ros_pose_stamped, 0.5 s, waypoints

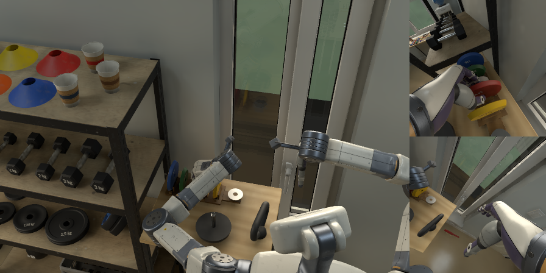R 448 50 390, 0 0 -100, 100 0 0, 96, tips 15 -12 123, 21 106 124, 4 106 125, -13 107 122, -28 104 102. L 618 402 106, 34 0 -94, -2 -100 0, 24, tips 15 -27 125, 21 -66 126, 4 -66 125, -12 -67 122, -28 -69 109. Base. Camera -564 80 1408, 72 20 -67, 24 -97 -3
right_pose: {position: {x: 0.4485, y: 0.0503, z: 0.3904}, orientation: {x: -0.707, y: -0.707, z: 0.000, w: 0.000}}
right_gripper: {position: 0.0960}
right_thumb: {thumb_x: 0.0150, thumb_y: -0.0119, thumb_z: 0.1231}
right_index: {index_x: 0.0211, index_y: 0.1056, index_z: 0.1242}
right_middle: {middle_x: 0.0040, middle_y: 0.1062, middle_z: 0.1253}
right_ring: {ring_x: -0.0125, ring_y: 0.1067, ring_z: 0.1216}
right_little: {little_x: -0.0281, little_y: 0.1044, little_z: 0.1022}
left_pose: {position: {x: 0.6185, y: 0.4021, z: 0.1062}, orientation: {x: 0.985, y: -0.009, z: 0.173, w: 0.000}}
left_gripper: {position: 0.0236}
left_thumb: {thumb_x: 0.0151, thumb_y: -0.0274, thumb_z: 0.1245}
left_index: {index_x: 0.0210, index_y: -0.0659, index_z: 0.1255}
left_middle: {middle_x: 0.0041, middle_y: -0.0662, middle_z: 0.1249}
left_ring: {ring_x: -0.0125, ring_y: -0.0669, ring_z: 0.1217}
left_little: {little_x: -0.0277, little_y: -0.0686, little_z: 0.1089}
base: {forward: 0.0000, left: 0.0000, turn_left: 0.000}

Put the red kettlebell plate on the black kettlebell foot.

right_pose: {position: {x: 0.4484, y: 0.0502, z: 0.3905}, orientation: {x: -0.707, y: -0.707, z: 0.000, w: 0.000}}
left_pose: {position: {x: 0.6186, y: 0.4018, z: 0.1060}, orientation: {x: 0.985, y: -0.009, z: 0.173, w: 0.000}}
left_gripper: {position: 0.0117}
left_thumb: {thumb_x: 0.0151, thumb_y: -0.0344, thumb_z: 0.1245}
left_index: {index_x: 0.0210, index_y: -0.0579, index_z: 0.1256}
left_middle: {middle_x: 0.0041, middle_y: -0.0605, middle_z: 0.1250}
left_ring: {ring_x: -0.0125, ring_y: -0.0597, ring_z: 0.1217}
left_little: {little_x: -0.0278, little_y: -0.0614, little_z: 0.1089}
